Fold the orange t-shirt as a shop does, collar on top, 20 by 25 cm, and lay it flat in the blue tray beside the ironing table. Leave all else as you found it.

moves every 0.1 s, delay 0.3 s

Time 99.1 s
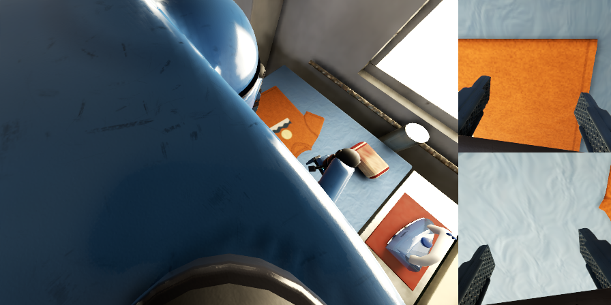C570 R611693293500600500463500593094e563635229 L531684389500600500463500593094e504645316 E569570

hold
E491498
E468492
E436484
E403475
E377469
E363465
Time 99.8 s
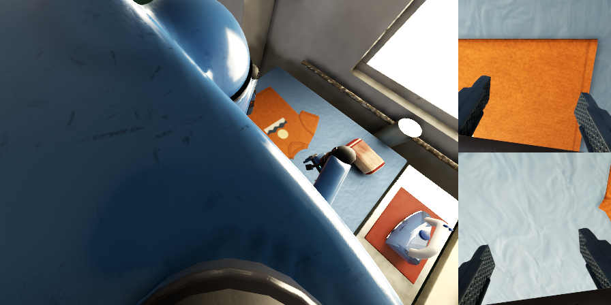C568 R604693305500600500453500588094e563635236 L513684390500600500453500588094e494645315 E562568

E363465
E378469
E404476
E440485
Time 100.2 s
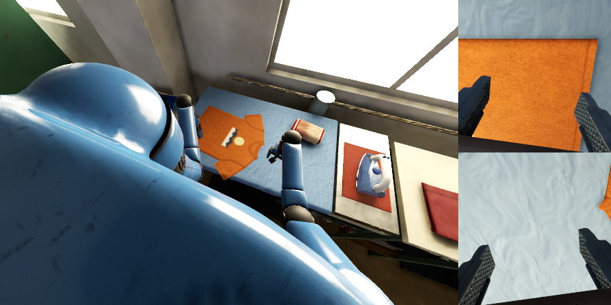C560 R551695346500600500413500550094e554638266 L429686370500600500413500549094e453648296 E530560

hold
hold
hold
hold
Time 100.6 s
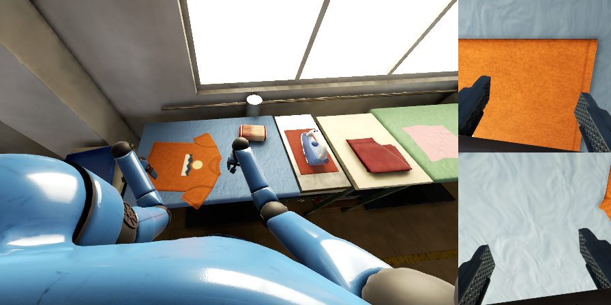C555 R512697354500600500402500518094e540639280 L388688337500600500402500518094e435649275 E511555

hold
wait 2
B500504503
B500511509
B500521515
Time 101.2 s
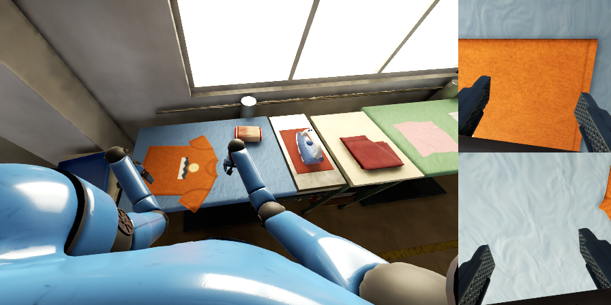C555 R510697354500600500401500517094e540639280 L387688335500600500401500517094e435649274 E510555

B500530522
B500538528
B500544533
B500548535
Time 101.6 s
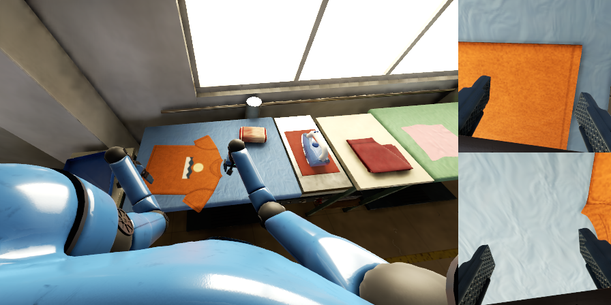C555 R509697354499600500401499517094e538639280 L386687335499600500401499517094e433649275 E510555

B499550537
B499550538
B499549537
B499546535
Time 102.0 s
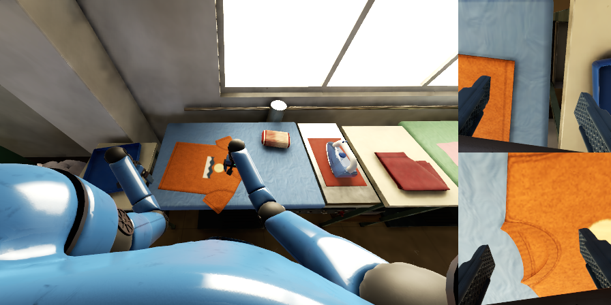C555 R510697354500600500401500517094e540639279 L387688335500600500401500517094e435649274 E510555

B499542531
B500535527
B500528521
B500519515
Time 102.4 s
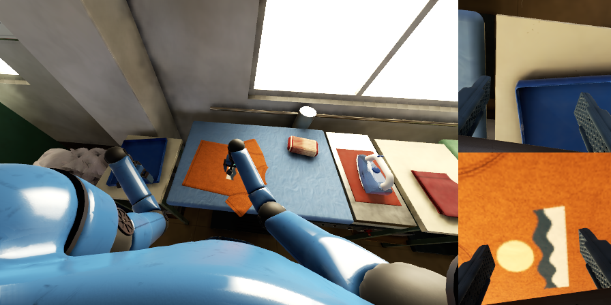C555 R510697354500600500401500517094e540639280 L387688335500600500401500517094e435649274 E510555

B500510508
hold
hold
hold
